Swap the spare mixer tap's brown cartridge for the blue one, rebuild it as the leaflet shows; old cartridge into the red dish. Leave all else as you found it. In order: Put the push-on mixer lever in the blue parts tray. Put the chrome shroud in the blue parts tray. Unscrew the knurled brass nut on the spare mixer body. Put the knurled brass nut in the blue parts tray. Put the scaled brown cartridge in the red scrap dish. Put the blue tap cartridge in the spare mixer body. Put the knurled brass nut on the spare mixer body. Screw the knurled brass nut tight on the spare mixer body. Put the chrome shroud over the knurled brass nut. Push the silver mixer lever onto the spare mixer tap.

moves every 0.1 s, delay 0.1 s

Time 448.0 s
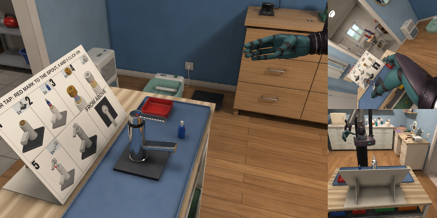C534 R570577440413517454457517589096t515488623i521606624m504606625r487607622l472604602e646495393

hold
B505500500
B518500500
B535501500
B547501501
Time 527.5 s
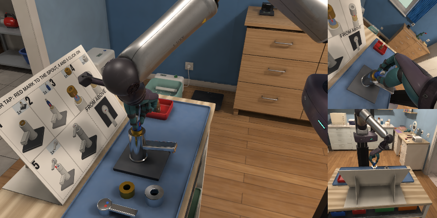C534 R482615405499600505525496597013t515530625i524559626m506556625r490542556l478541551e542518414

Rt500478499i499519499m500527499r500497503l501497503
Rt501484500i500518499m500526499r500499506l501498505
Rm500513499r500499504l500499503
Rt500498500m501502501r500500503l500500502
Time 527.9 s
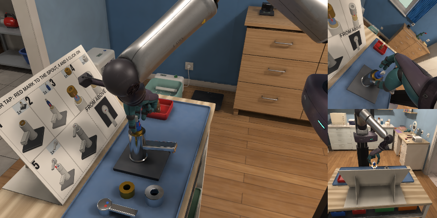C534 R482615405499600505525496597053t515512624i524579625m506582624r490540560l479539555e542518414

Ri500501500r500500502l500501503
Rt500501500r500500502
Rr500500502
R501495500r500500502l500500502
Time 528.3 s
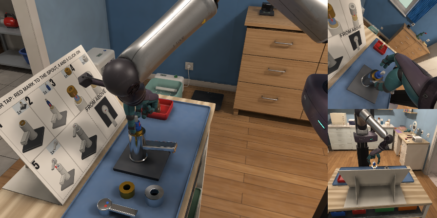C534 R482615405499600504525496597055t515512624i524581625m507582625r490540563l478540558e542518414

R501486500r500500502
R501472499500497500500r500500502
R501457497500492500500l501499501
R500453492499488500500
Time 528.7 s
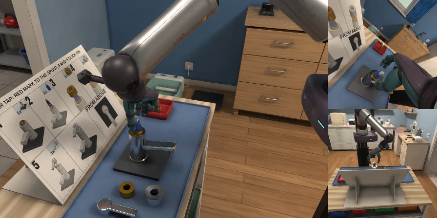C534 R481611405499600504523496597054t515512625i524581625m507582626r490540566l478540559e544514414

R499458483499487500500
R497478473499485499500
R494502463499483499500
R493525458499480499500
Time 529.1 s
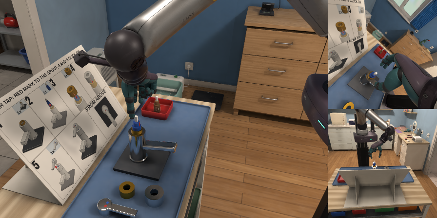C534 R481599399499600503509497600054t515512625i524581625m507582626r490540566l479539560e547509412

R493541457499478500500
R494551459499476500500
R494557462498475500500
R495560465498475500500
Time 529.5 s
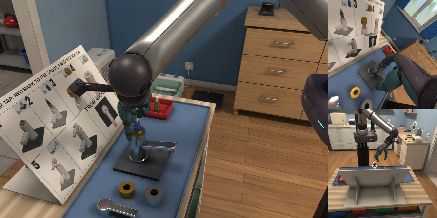C534 R478612386499600502485498599054t515512625i524581625m507582626r490540566l479539560e542516407

R495562469498477500500
R497559474499479500500
R498552481499483500500
R499541488499488500500
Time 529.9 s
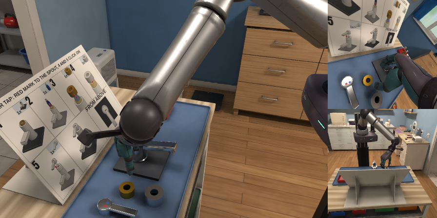C534 R476631376500600501462499592054t515512625i524581625m507582626r490540566l479539560e536526402

R500529494499492500500
R500518498
hold
hold
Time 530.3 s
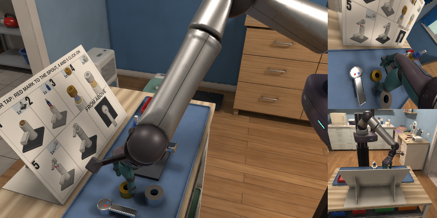C534 R476640373500600500453500588054t515512625i524581625m507582626r490540566l479539560e534530401

hold
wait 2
R501504500500499500500t500505500i500495500m500495500
R501510500
R501514500i500495500m500495500
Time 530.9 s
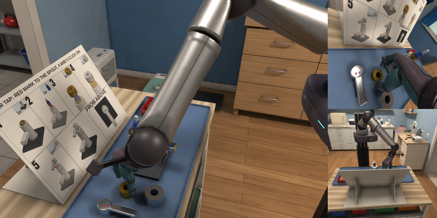C534 R476641373500600500453500588050t515514625i524579625m507579626r490540566l479539560e534531401

R501515500t500504500i500495500m500495500
R501512500t500504500i500495500m500495500
R501509500t500504500i500495500m500495500
Rt500504500i500495500m500494500
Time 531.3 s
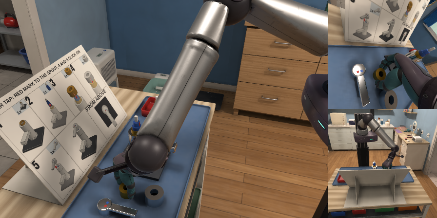C534 R475646373500600500452500588039t515519625i524573625m507573626r490540566l479539560e533534400

Rt499500500i500498500m500500499
Rt500508498i499497499m500496498r500500499l500500499
Rt501516496i499494498m499493497r500500497l500500497
Rt502522494i499491498m499489497l501500497
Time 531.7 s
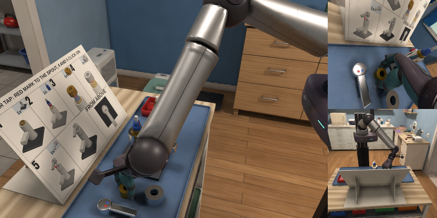C534 R475647373500600500452500588036t515521624i524571625m507572625r490540566l479539560e533535400

R501497501500499500500i499490498r500500497
R501487502500496500500t502520495m500489497r500500497l501501497
R501474502500491500500i499489498
R501461503500484500500r500500497
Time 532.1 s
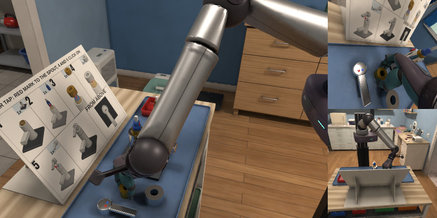C534 R475645373500600500450500587034t515523624i524571625m506572625r490540562l479539556e534532401

R502453504500479500500r500500497l500500498
R502450505500475500500
R503451507500474500500r500501497l500500498
R503453508500473500500
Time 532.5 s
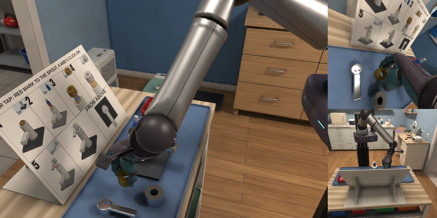C534 R476632374500600500433500574034t515522624i524570625m506571625r491540559l479540553e540519407

R503456510500474500500
R503457512500473500500r499501499l500501499
R504459515500473500500
R504460518500473500500
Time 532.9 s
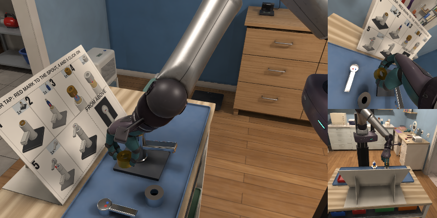C534 R476618377500600500414500552034t515522624i524570625m506571625r490541557l479540552e549508416

R505462521499473501500t501520495r500502499l500501499
R505465525499474501500
R506468530499474501500e536482538
R507474535500474500500
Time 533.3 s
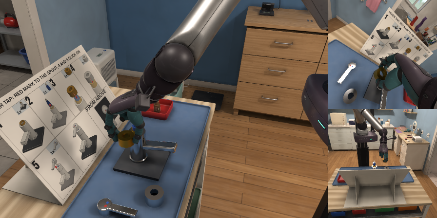C534 R477607383500600500403500525034t515522624i524570625m506571625r490543556l478542551e560500426

R508480541500473500500
R509490545500474500500
R508498546500475500500
R507505539500479501500
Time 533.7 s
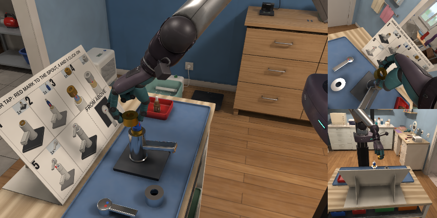C534 R480601395500600500400500497034t515522624i524570625m506571625r490543556l478542551e570499440

R505509530500484501500
R504508517500490501500
hold
hold
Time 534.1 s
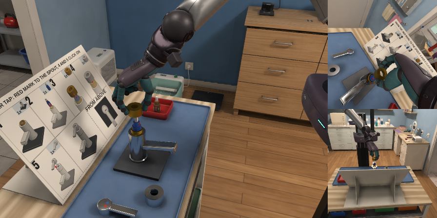C534 R481604404500600500402500480034t515522624i524570625m506571625r490543556l478542551e573504449

hold
hold
hold
R501499501
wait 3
R501504498
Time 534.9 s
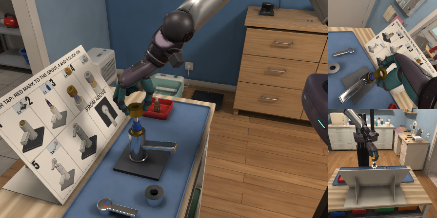C534 R481604405500600500402500479034t515522624i524570625m506571625r490543556l478542551e573505450

R501510497
R501515497500500499500t502520495i497489497
R502517498
R501516499
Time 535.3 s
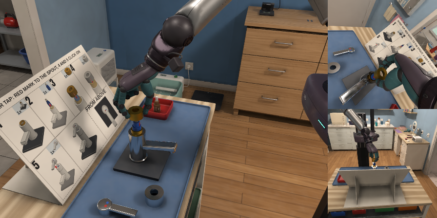C534 R481608404500600500402500479034t515522624i523570625m506571625r490543556l478542551e571506449

R502515500t501514497i499492498m501493498
R501514500
R501512500
R501509500
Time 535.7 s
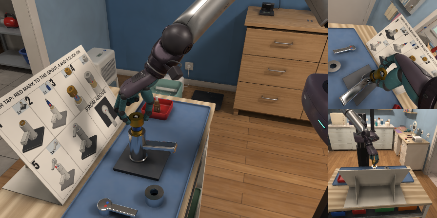C534 R481613404501600500402501479034t515522624i523570625m507571625r490543556l478542551e569507448

R501506500500501501500
R501504500500508500500
R502503500500515500500
R501502499500521500500
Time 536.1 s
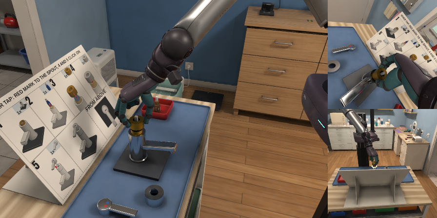C534 R481614404501600500401501485034t515522624i523570625m507571625r490543556l478542551e567506446

R501502499500524500500
R500501500500526501500
R500501500500526501500
R501501500500526501500t501516497
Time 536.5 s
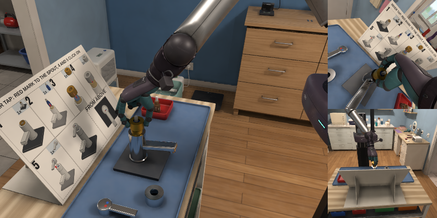C534 R481615404500600499401500512034t515522624i523570625m507571625r490543556l478542551e564504440

R501502501500526500500t501518496i499491498m500492498
R501502501500526500500t501520495i499490498m500491498
R502502501500526499500t501521495
R502503501500526499500
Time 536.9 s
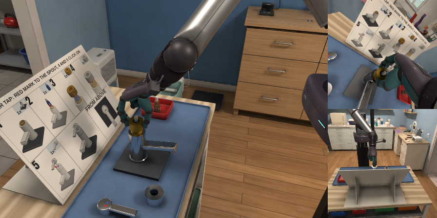C534 R481615404499600499408500539034t515522624i524570625m507571625r490543556l478542551e561504436

R502503501501526499500
R502504501501526499500
R502505501500526499500
R503506501500526499500
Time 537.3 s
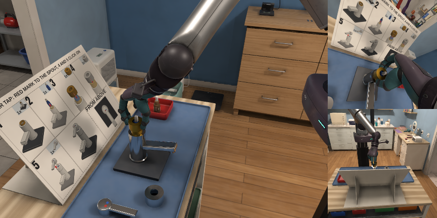C534 R480615404499600500422500562034t515522624i524570625m507571625r490543556l478542551e557506431

R503506501500526499500
R503507501500527499500
R503507501500527499500
R503508501499526499500
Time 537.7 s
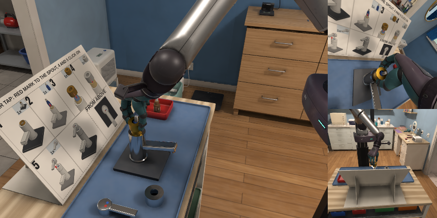C534 R480616404499600500442499582034t514522624i524570625m507571625r490543556l478542551e552508426

R503508500499527499500t504521495i498489497e484517491
R502507500499532499500
R502507500499539499500
R502506500500550499500
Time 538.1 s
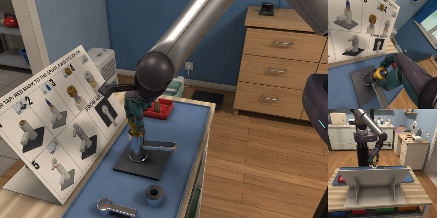C534 R481616404499600500472500596034t514522624i524569625m507571625r490543556l478542551e547513423

R502506500500560499500
R502506500500567499500
R502503500499571499500
R503500500499572500500
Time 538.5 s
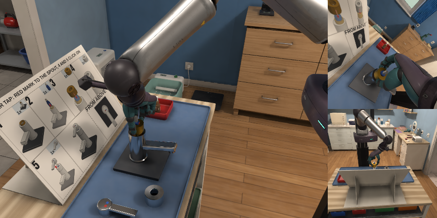C534 R481618405499600501537500593034t514522624i524569625m507571626r490543556l478542551e540523417

R502500500499573500500
R502500500499573499500
R502500500499573499500
R502500500498572500500
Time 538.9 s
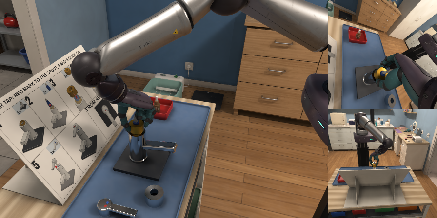C534 R481618405500600501592500539034t515522624i524570625m507571626r490543556l478542551e535535416

R502500500498572500500
R502500500499572500500e509518542
R502501500499573500500e518518559
R502501500499573500500e528521573
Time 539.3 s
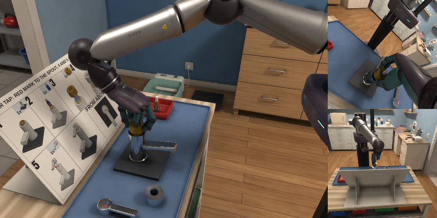C534 R481618405500600501593500464034t516522624i524569625m507571625r490543556l478542551e536541427

R502500500499573500500e539526582
R502500500499573501500e547521581
R501499500499573501500e553515575
R501499500499573502500
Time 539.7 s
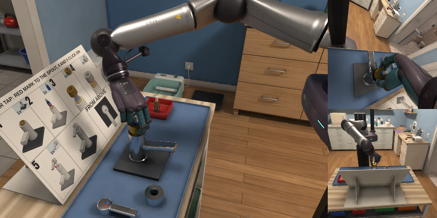C534 R481618405501600502541501409034t514522624i524569625m507571625r490543556l478542551e549547451

R501499499499573502500
R501499500499573502500
R501499500499571502500
R502499500499563502500
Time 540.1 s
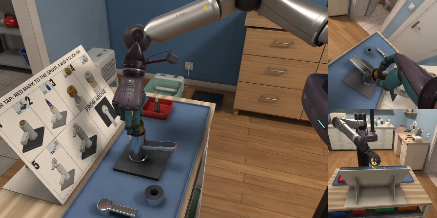C534 R481618404501600501465502406034t515522624i524569625m507571625r490543556l478542551e564539464

R502499500499552502500
R502499500499534502500
Rt504521495i498490498m499490497
hold
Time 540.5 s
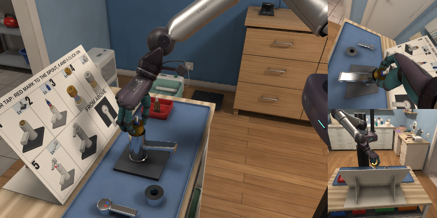C534 R481618404500600500427500431034t515522624i524570625m507571626r490543556l478542551e568523460

hold
Rt503514497i498493498m500493498
hold
Rt502511498i499494499m501495499
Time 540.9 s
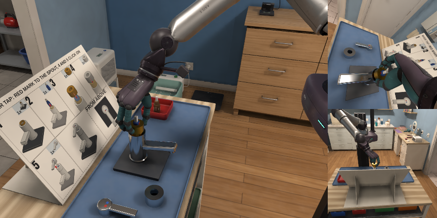C534 R481618404500600500426500433034t516522624i523571625m506571626r490543556l478542551e568522460

Rt500504500i500498500m500498500
R502500500t500499500i501501500m500501500
Rt500497500i500503500m500503500
Rt500495499i500505500m500505499
Rt499495500i500505500m500505499r500498504l500498504
Rt499497500i500503500r500499504l500499503
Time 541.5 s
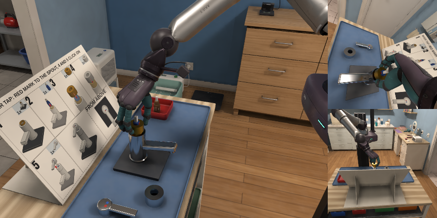C534 R481618404500600500426500433042t516518624i524575625m506576626r490543556l478542551e568522460

Rt499500500m500501500r500498507l501498506
hold
Rr500500504l500500503
R501499499500498500500r500500502l500500502
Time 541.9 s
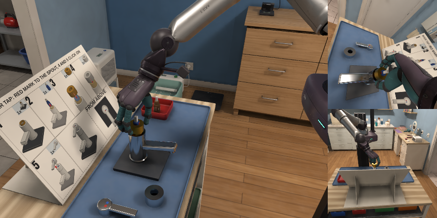C534 R481618404500600500426500433046t515517624i524577625m506578625r490541563l479539557e568522460

R501499499500486500500m501499500r500500502l500500502
R501499500500471500500
R500500501500453500500r500500502
R500500501500439500500
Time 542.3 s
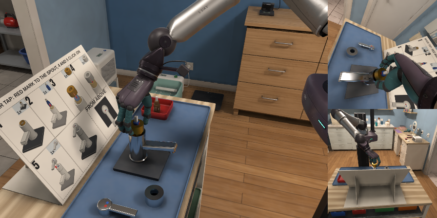C534 R481618404500600500439500421045t515517624i524577625m507577625r490541565l478539559e567532464

R501499500500430500500
R502499499499426499500
R502499499499425499500
R502499499499424499500
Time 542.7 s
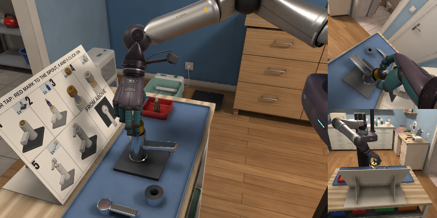C534 R481618405499600501507501400045t515517624i524577625m507577625r490541566l478539559e555549459

R502499499500424499500
R502499498500424499500
R502498498501424499500
R501498498501424499500e470493437
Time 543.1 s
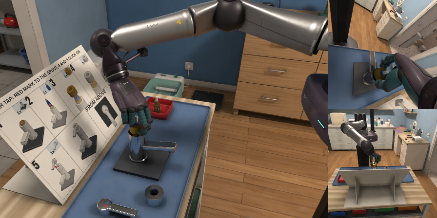C534 R481618405499600499577500436045t515517624i524577625m507577625r490541566l478539559e540553440

R501498498501424500500e477480444
R501497499501424500500e485464450
R500497499502424500500e494453457
R501497501502424500500
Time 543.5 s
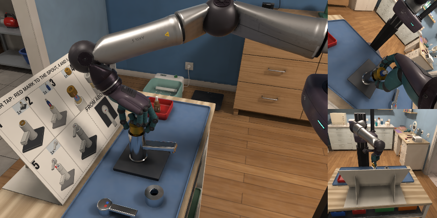C534 R481619404499600498599501512045t515517624i524577625m507577625r490541566l478539559e535544425

R501498501502424500500
R501498502501424500500
R501498501501424500500
R501498501501424500500
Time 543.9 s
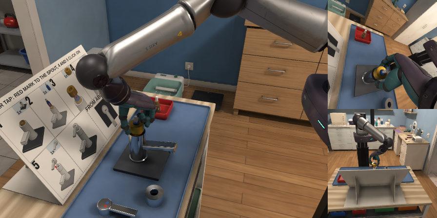C534 R481618404499600499559501581045t515517624i524577625m507577625r490541566l478539559e538531422

R502499500501424500500
R502499500501424500500
R502499500500424500500
R502499500500424500500
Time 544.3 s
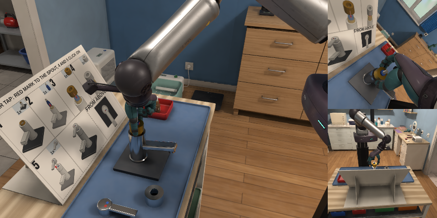C534 R481618404500600500481500598045t515517624i524577625m507577625r490541566l478539559e546519430

R503499500500425500500
R503499499500425501500
R503499499499426501500e541489543
R503499499499427501500
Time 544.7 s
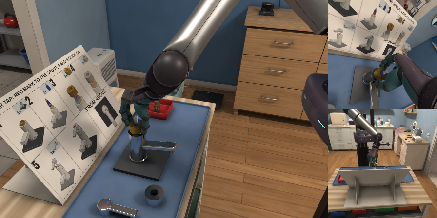C534 R481618404501600500416501554045t515517624i524577625m507577625r490541566l478539559e558512442

R502498500499436501500e530499532
R501497501499447501500
R499497501499464502500
hold
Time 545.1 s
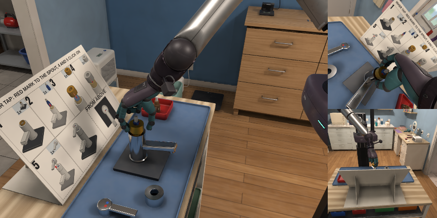C534 R482619404502600501401502489046t515517624i524577625m507578626r490541566l478539559e566512450

hold
hold
hold
hold
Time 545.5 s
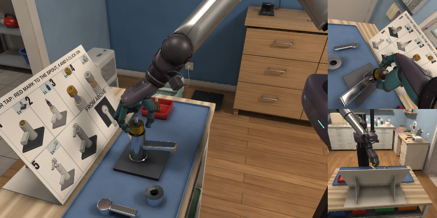C534 R481618404500600500403500477045t515517624i524577625m507577625r490541566l478539559e567512451

R500498501t500502500i500498500m500497500
R499498501t500505500i500496500m500495500
R499498501i500496500m500495500
Rt500504500i500496500m500495500
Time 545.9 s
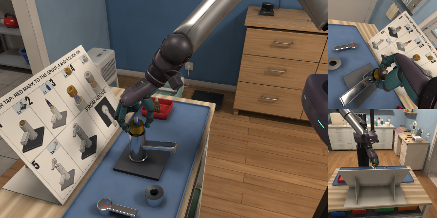C534 R481618404500600500403500478039t515520624i524574625m507573626r490541566l478539559e567512451

Rt500499500i500496500m500499500
R501499500500502500500i500496500
R501499500500511500500t500501500i500501500m500498499e497500498
R501499500500523500500t500510498i499498499m499494498r500500499l500500499
R501500500500538500500t501516497i499494499m499492498r500500497l501500497e487499487
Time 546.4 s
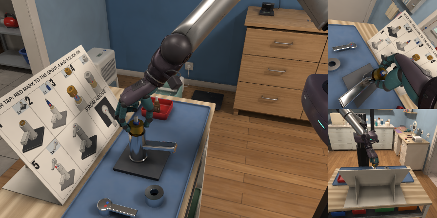C534 R481618405500600500402500483038t515519624i524572625m507572625r490541566l478539559e566512451

R501499500500553500500t501513498
R500499500500564501500t502514498i499492499m500492498r500500497
R500499500500571501500t502516496i499492498m500491497r500500497l501500498e463507461
R500499500501574501500t503519496i499491498l500500498
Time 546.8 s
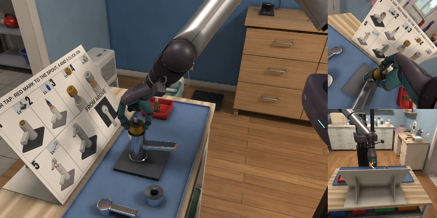C534 R481618405501600499407501537035t514521624i524571625m506570625r490541563l479539557e559512442

R501499500501576500500t503522495i499491498m500491497r500500497l500500498
R501499500501576499500r500500497l500500498
R501499499501576499500i499492498l500501498e462532461
R501499499501576499500t505522494r500501497l500501498
